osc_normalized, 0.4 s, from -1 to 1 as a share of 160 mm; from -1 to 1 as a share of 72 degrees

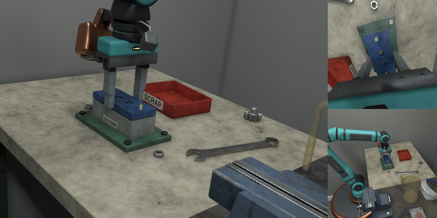R 385 20 66, 0 0 -100, -100 0 0, 58. Camera -76 -586 339, 64 68 -35, 75 -65 11

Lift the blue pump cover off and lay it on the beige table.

[-0.096, -0.113, 0.217, 0.000, 0.000, 0.000, 0.14]
